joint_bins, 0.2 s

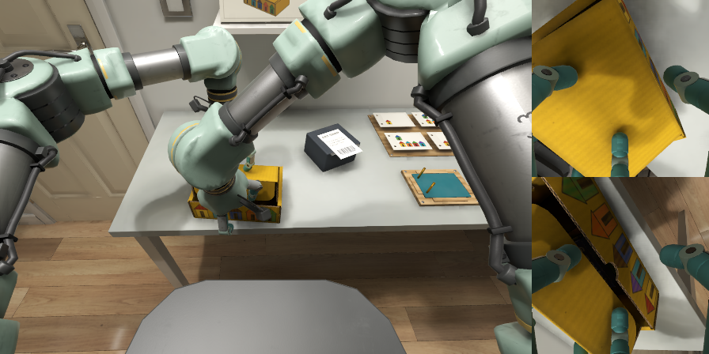R joints 121 -9 -122 110 108 -66 17, 426 75 91, 33 -3 -94, -40 90 -17, 78, tips 0 -47 147, 40 23 146, -41 23 147. L joints 97 19 -95 79 137 -111 -89, 547 88 120, -8 1 -100, 99 -7 -8, 84, tips 0 50 147, 43 -25 147, -43 -26 147. Torso joints 277. Base. Head 0 47. Camera 105 1 531, 68 0 -74, 0 -100 0

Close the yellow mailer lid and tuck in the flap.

128 127 128 130 126 129 132 144 128 127 127 128 128 128 128 128 128 127 132 128 138 120 133 132 154 128 128 128 128 128 128 128 128 128 128 128 128 128 128 128
